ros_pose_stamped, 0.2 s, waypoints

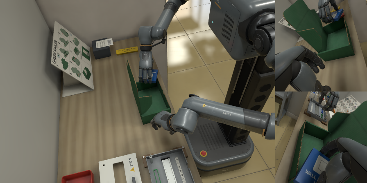R 433 -107 916, 0 0 -100, 37 93 0, 85, tips 17 -7 124, 28 95 125, 6 95 124, -17 95 121. L 436 242 935, 0 -3 -100, -52 85 -3, 42, tips 17 -18 123, 26 -76 125, 6 -76 125, -15 -76 121. Base. Camera 553 726 1776, -3 -65 -76, -98 19 -12
right_pose: {position: {x: 0.4328, y: -0.1073, z: 0.9159}, orientation: {x: -0.187, y: -0.982, z: 0.001, w: 0.001}}
right_gripper: {position: 0.0853}
right_thumb: {thumb_x: 0.0169, thumb_y: -0.0069, thumb_z: 0.1236}
right_index: {index_x: 0.0279, index_y: 0.0945, index_z: 0.1248}
right_middle: {middle_x: 0.0056, middle_y: 0.0953, middle_z: 0.1243}
right_ring: {ring_x: -0.0169, ring_y: 0.0953, ring_z: 0.1206}
left_pose: {position: {x: 0.4358, y: 0.2419, z: 0.9352}, orientation: {x: 0.269, y: -0.963, z: 0.017, w: 0.003}}
left_gripper: {position: 0.0420}
left_thumb: {thumb_x: 0.0168, thumb_y: -0.0175, thumb_z: 0.1233}
left_index: {index_x: 0.0262, index_y: -0.0758, index_z: 0.1246}
left_middle: {middle_x: 0.0056, middle_y: -0.0763, middle_z: 0.1246}
left_ring: {ring_x: -0.0152, ring_y: -0.0764, ring_z: 0.1214}
base: {forward: 0.0000, left: 0.0000, turn_left: 0.000}

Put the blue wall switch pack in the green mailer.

right_pose: {position: {x: 0.4401, y: -0.0687, z: 0.9128}, orientation: {x: -0.109, y: -0.994, z: 0.001, w: 0.001}}
right_gripper: {position: 0.0701}
right_thumb: {thumb_x: 0.0169, thumb_y: 0.0071, thumb_z: 0.1256}
right_index: {index_x: 0.0269, index_y: 0.0867, index_z: 0.1257}
right_middle: {middle_x: 0.0056, middle_y: 0.0913, middle_z: 0.1243}
right_ring: {ring_x: -0.0168, ring_y: 0.0921, ring_z: 0.1208}
left_pose: {position: {x: 0.4359, y: 0.2417, z: 0.9354}, orientation: {x: 0.269, y: -0.963, z: 0.017, w: 0.003}}
left_gripper: {position: 0.0421}
left_thumb: {thumb_x: 0.0168, thumb_y: -0.0179, thumb_z: 0.1235}
left_index: {index_x: 0.0260, index_y: -0.0759, index_z: 0.1245}
left_middle: {middle_x: 0.0056, middle_y: -0.0755, middle_z: 0.1243}
left_ring: {ring_x: -0.0155, ring_y: -0.0762, ring_z: 0.1213}
